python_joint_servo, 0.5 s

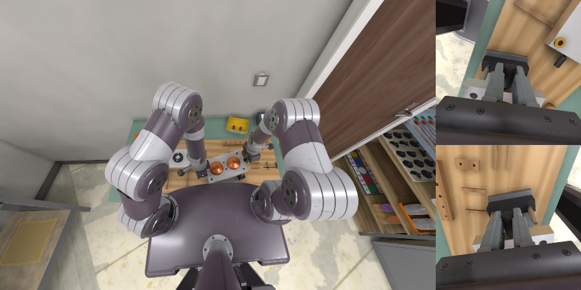R joints 3 -4 78 91 4 15 -110, 319 -198 181, 1 2 -100, -97 -23 -1, 18. L joints -34 27 33 125 8 -4 -51, 258 59 182, -1 2 -100, 97 23 -1, 18. Torso joints 914. Base. Camera 10 -8 922, 49 -4 -87, -8 -100 0
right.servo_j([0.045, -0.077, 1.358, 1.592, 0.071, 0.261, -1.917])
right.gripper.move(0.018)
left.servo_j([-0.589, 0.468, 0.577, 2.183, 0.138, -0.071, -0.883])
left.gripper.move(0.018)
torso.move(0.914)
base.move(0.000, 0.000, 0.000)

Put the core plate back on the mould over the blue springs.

right.servo_j([0.055, -0.016, 1.351, 1.574, 0.005, 0.228, -1.863])
right.gripper.move(0.000)
left.servo_j([-0.611, 0.540, 0.525, 2.193, 0.006, -0.115, -0.729])
left.gripper.move(0.000)
torso.move(0.915)
